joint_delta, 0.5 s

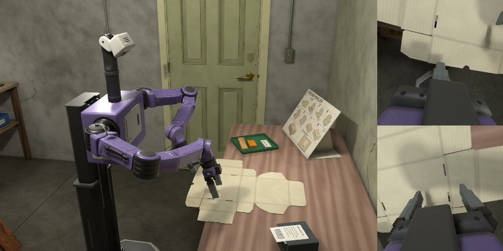R joints 86 35 81 102 -87 -86 97, 534 -93 865, 29 2 -96, -1 -100 -2, 94. L joints 87 43 69 135 -108 -91 129, 391 85 853, 44 -6 -90, 0 -100 7, 0. Torso joints 737. Base. Camera 720 -1456 1736, -20 90 -38, 98 21 -3

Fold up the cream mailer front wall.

R465367500305475536436500 L434418446435364512579500 B500500500
